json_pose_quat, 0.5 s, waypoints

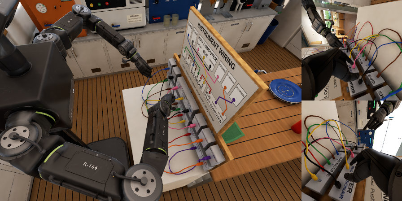R 561 -23 1022, 68 2 -73, -2 100 0, 16, tips 13 19 105, 13 60 106, 5 36 62, -9 34 55, -18 33 49. L 498 218 1033, 69 -1 -72, 0 100 -1, 17, tips 13 -19 105, 13 -60 105, 6 -36 62, -8 -34 55, -18 -33 50. Base. Camera 353 -406 1661, 13 56 -82, 97 -24 -1
{"right": {"position": [0.561, -0.023, 1.022], "rotation": [0.367, -0.011, 0.930, 0.005], "gripper": 0.016, "thumb": [0.013, 0.019, 0.105], "index": [0.013, 0.060, 0.106], "middle": [0.005, 0.036, 0.062], "ring": [-0.009, 0.034, 0.055], "little": [-0.018, 0.033, 0.049]}, "left": {"position": [0.498, 0.218, 1.033], "rotation": [0.374, 0.000, 0.928, -0.003], "gripper": 0.017, "thumb": [0.013, -0.019, 0.105], "index": [0.013, -0.060, 0.105], "middle": [0.006, -0.036, 0.062], "ring": [-0.008, -0.034, 0.055], "little": [-0.018, -0.033, 0.050]}, "base": [0.000, 0.000, 0.000]}

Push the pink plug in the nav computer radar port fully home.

{"right": {"position": [0.511, -0.143, 1.046], "rotation": [0.371, -0.001, 0.929, 0.001], "thumb": [0.014, 0.019, 0.105], "index": [0.013, 0.059, 0.106], "little": [-0.017, 0.033, 0.050]}, "left": {"position": [0.498, 0.217, 1.033], "rotation": [0.374, -0.001, 0.928, -0.003], "middle": [0.006, -0.037, 0.062]}}
